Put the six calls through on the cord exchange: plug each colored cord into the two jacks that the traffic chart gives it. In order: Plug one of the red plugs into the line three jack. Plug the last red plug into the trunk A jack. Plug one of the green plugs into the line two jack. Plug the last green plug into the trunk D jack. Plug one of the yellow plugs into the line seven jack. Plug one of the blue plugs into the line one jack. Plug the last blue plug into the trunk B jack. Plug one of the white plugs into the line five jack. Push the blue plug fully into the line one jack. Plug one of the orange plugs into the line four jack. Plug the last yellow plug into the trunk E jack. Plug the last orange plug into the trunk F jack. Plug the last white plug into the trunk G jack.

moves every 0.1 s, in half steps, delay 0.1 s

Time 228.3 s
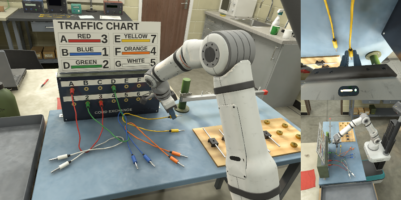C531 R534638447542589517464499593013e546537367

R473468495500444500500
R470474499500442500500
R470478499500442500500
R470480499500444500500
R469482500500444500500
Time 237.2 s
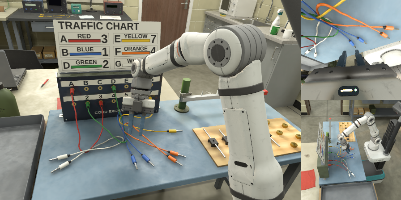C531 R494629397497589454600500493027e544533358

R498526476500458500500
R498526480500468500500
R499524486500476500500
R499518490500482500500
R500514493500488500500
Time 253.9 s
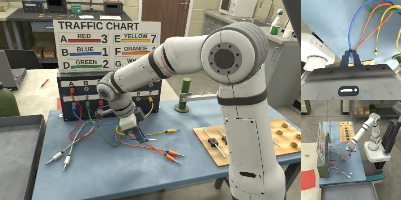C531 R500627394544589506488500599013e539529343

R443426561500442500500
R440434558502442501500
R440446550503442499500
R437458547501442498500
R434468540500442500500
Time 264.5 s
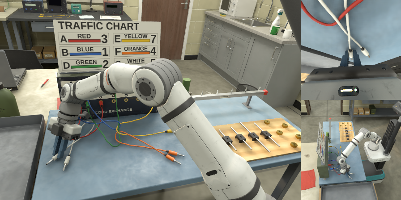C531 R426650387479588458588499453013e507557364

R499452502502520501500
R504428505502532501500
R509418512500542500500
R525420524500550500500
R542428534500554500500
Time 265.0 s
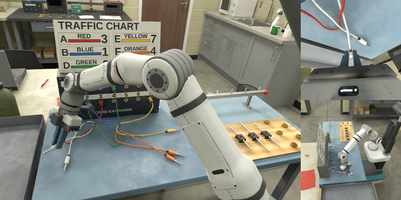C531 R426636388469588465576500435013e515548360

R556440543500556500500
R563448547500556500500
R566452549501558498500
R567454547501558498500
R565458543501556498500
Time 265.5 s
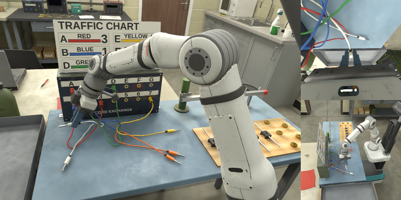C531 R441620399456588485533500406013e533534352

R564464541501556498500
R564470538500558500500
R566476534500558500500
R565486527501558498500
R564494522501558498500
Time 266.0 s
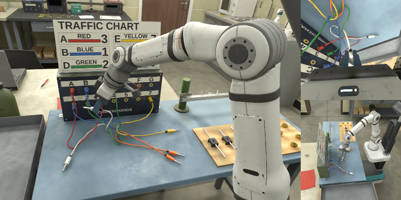C531 R459611410454588509480500402013e547527343

R563502519501558498500
R563510519500556500500
R563520516500556500500
R564526517501558498500
R562534521501558498500
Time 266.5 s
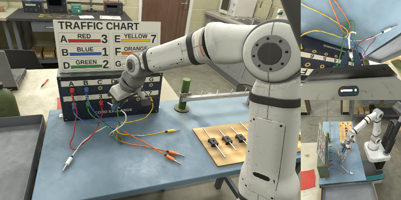C531 R476613416465588531433500426013e555524336

R557542529498556499500
R537544552498544499500
R512540574500530500500
R494534578500518500500
R486524571500510500500
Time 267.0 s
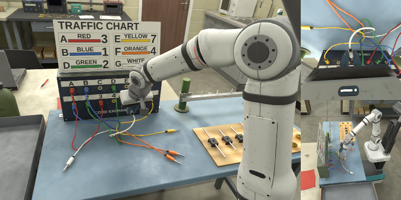C531 R487623427482589542408500461013e551526342

R485516556502508501500
R488514544502510501500
R492510533501510498500
R496506523501506498500
hold
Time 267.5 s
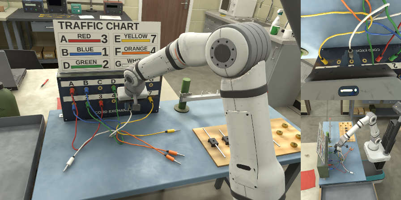C531 R484628442487589544405501470013e544531353

R499500502502502501500
hold
hold
hold
R501500503499500502500
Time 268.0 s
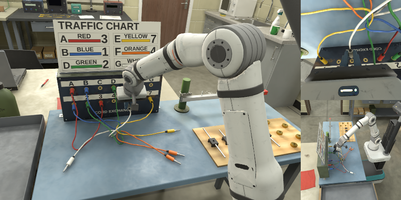C531 R484629443487588545404501472013e543532354

R500500504
R500500507
R498500508
R498500508
R498500508
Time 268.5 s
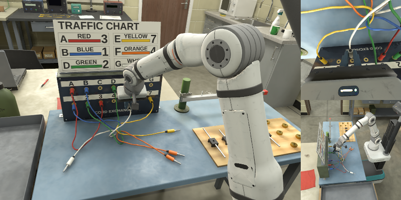C531 R484629444487589544404500472013e542532355

R498498508
R497498510
R498500511
R498500511
R498500511
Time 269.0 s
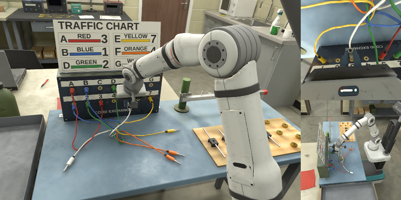C531 R483629447487589544404500472013e542533357

R498500511
R498500511
R497500512
R498500515
R498500515
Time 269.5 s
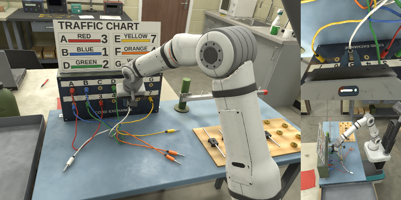C531 R482629449487589544404500472013e541534359

R499500513
R497500517
R496500519
R496500523
R497500521
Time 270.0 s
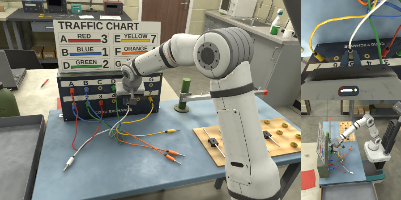C531 R481629451487589544404500472013e540535360

R498500520
R498500520
R501500503500500500500
hold
hold
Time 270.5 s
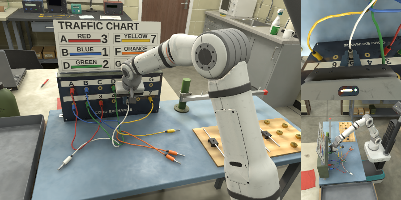C531 R481629453487589543404500472013e539536361

hold
hold
hold
R503500499503502499500
R504500498
hold
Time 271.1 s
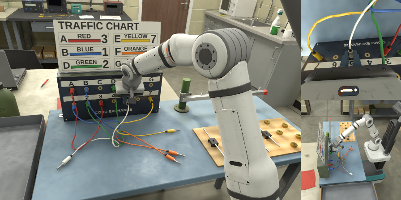C531 R481629453487589544404500472013e539536361

hold
R501498498500500500500
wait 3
R501498498500500500515
R504500498500500500514
hold
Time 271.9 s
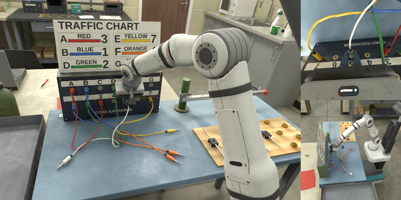C531 R481629453487589545404500472016e539536361

hold
R502494492
R507480476
R513464454
R520454431
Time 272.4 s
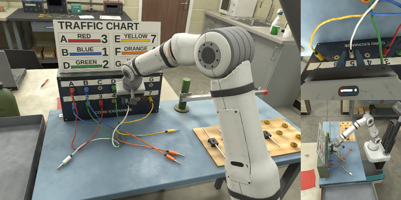C531 R482627450487589545404500472027e541534358

R519450409
R506452396
R478462401502500501500
R430474426506500501500
R392486447508500502500
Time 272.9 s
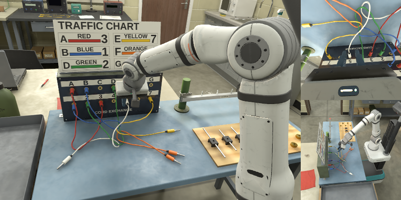C531 R483615427486588546404500472027e551526340

R375498456510500503500
R379502456510500503500
R387500459510500503500
R395502466510500503500
R408506475508500502500
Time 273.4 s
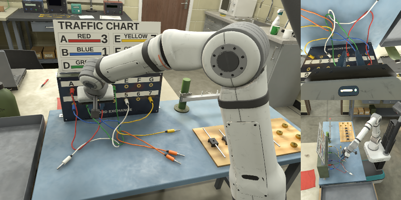C531 R453614414485583553404500472027e537530340

R423510489505500503500
R444516508503498502500
R466516522
R484514523502500501500
R493508516
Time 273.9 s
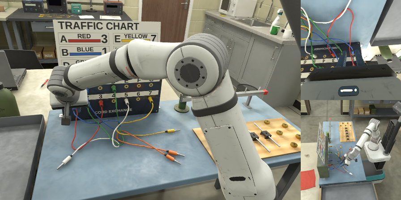C531 R435617413484581557404500472027e523536343

R498504508
hold
hold
R498502508
R493506519
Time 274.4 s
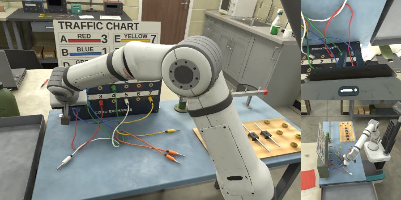C531 R434618416483580558404500472027e522538344

R491510532
R489514535
R486518538501498503500
R488522540
R490524536500500500500
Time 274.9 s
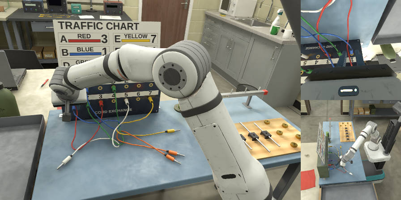C531 R431622424482580558404499472027e518541349

R493524528
R494522522
R495518516
R496514511
R497510510
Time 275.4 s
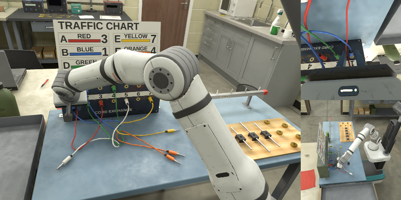C531 R429628431483580557404500472027e514546354

R499506506
R500504504
hold
hold
R500500500500500500473
hold
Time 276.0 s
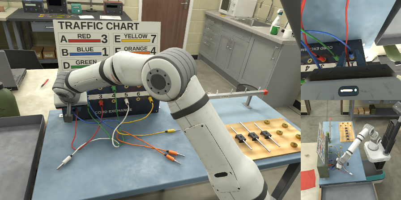C531 R429629432483580558404500472027e513547355

hold
hold
hold
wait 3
R499500502
R500500504
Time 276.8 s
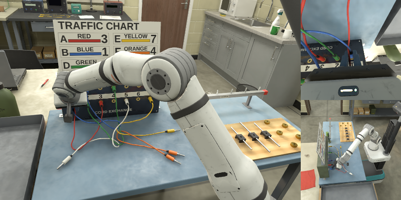C531 R429629432483580558404500472013e513547355

R498500508
R497500512
R496500514
R497500517
R495500520
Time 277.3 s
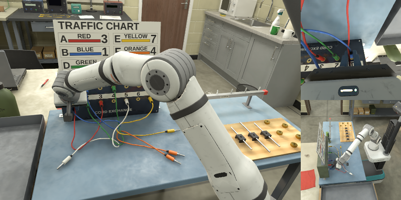C531 R428629433483580557404500472013e512548355

R496500519
R497500517
R497500517
R496500519501500498500
R496500519
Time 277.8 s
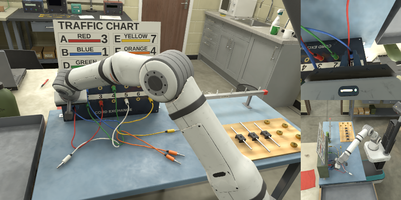C531 R428629435483581557404500472013e512549357

R499502502500500500500
hold
hold
hold
hold
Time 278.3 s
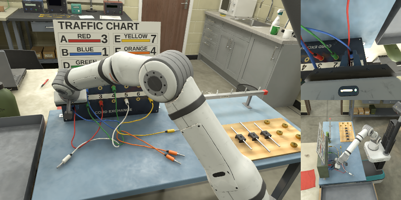C531 R428629435483581556404500472013e511549357

R500502500
R501502498
R502502497
hold
hold
R500500500500500500500
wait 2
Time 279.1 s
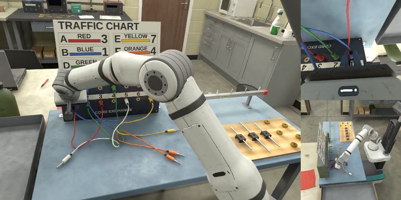C531 R428629435483580557404500472013e512549357

hold
R501500498498500499523
R501498494
R506488478
R511470462
R519456441
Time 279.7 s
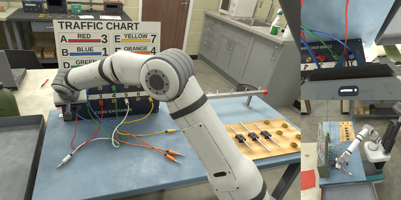C531 R428628432483581556404500471033e512548356

R525452422500502500500
R539456407500510500500
R552464408498520499491
R567480435496536500500
R578498467496552500500
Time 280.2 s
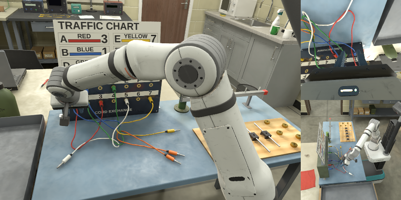C531 R439617411489581558402500482034e523536343

R583508486496558500500
R582510491497560498500
R582510491496562500500
R579512489496562500500
R579514489497560501500
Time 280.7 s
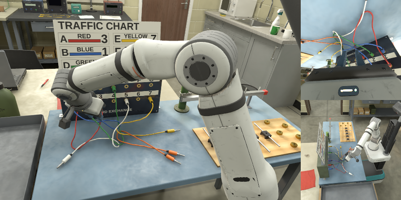C531 R460619407519583552406499535027e527534340

R580514487497560501500
R580512487496560502500
R578512486496560502500
R575514487497560501500
R574514486497558501500
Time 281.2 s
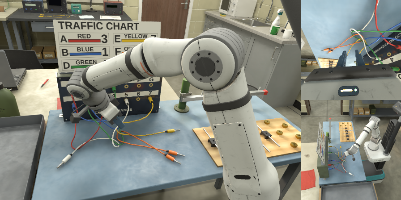C531 R481622403541585532439499579027e530533343

R575512484498558503500
R575510484498560503500
R574512486499560502500
R571514486499558502500
R570512484501558503500
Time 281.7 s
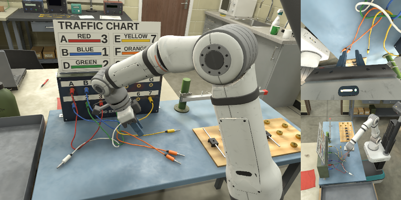C531 R501626399550587505489500599027e536531346

R570512484501558503500
R565516485501554503500
R558518488501550503500
R548520489501544503500
R540522491501538503500
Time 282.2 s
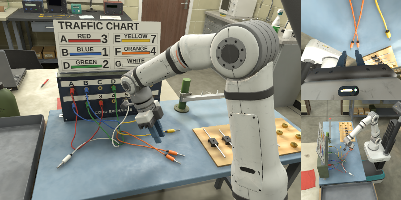C531 R519630395543588482539500592027e545529348

R532524493502530501500
R525526494502524501500
R516522496500518500500
R511516497500510500500
R505508499500504500500
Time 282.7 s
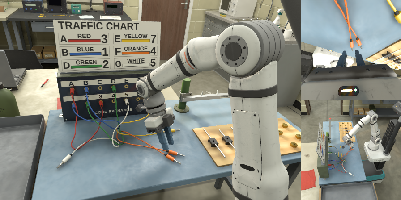C531 R526637394537589472560500580027e548529350

hold
R500500500
hold
R500500500500500500494
R503504499
R503508499
R504510498500498500500
